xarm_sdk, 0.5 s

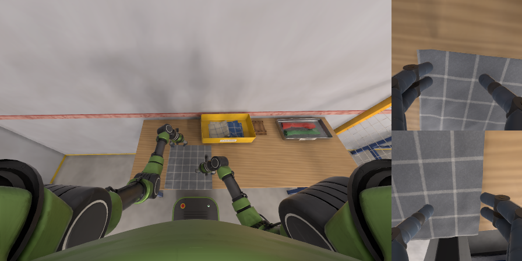R 333 -68 60, 4 -4 -100, 2 -100 4, 66, tips 0 -42 146, 12 41 147, -12 42 147. L 540 131 57, 4 4 -100, 0 -100 -4, 65, tips 0 41 146, 12 -41 147, -12 -42 147. Base. Head 0 58. Camera 101 0 978, 53 0 -85, 0 -100 0
right.set_servo_cartesian([332.7, -67.6, 59.9, 177.5, -2.2, 1.5])
right.set_gripper_position(445)
right.move_thumb(0.0, -41.9, 145.7)
right.move_index(11.5, 40.9, 146.6)
right.move_middle(-11.5, 41.6, 147.0)
left.set_servo_cartesian([539.8, 130.5, 56.6, -177.7, -2.5, -0.1])
left.set_gripper_position(439)
left.move_thumb(0.0, 40.6, 145.7)
left.move_index(11.5, -41.5, 146.6)
left.move_middle(-11.5, -42.0, 146.7)
base.move(0.0, 0.0, 0.0)
head.move(0.0, 58.1)

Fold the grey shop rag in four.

right.set_servo_cartesian([273.3, 20.2, 46.6, 178.0, -0.1, 1.5])
right.set_gripper_position(333)
right.move_thumb(0.0, -30.9, 144.4)
right.move_index(11.5, 31.4, 145.4)
right.move_middle(-11.5, 33.0, 145.8)
left.set_servo_cartesian([536.3, 57.5, 47.1, -178.4, -1.7, 2.3])
left.set_gripper_position(380)
left.move_thumb(0.0, 36.6, 145.4)
left.move_index(11.5, -35.9, 146.7)
left.move_middle(-11.5, -36.1, 146.6)
base.move(-0.1, 0.0, 0.0)
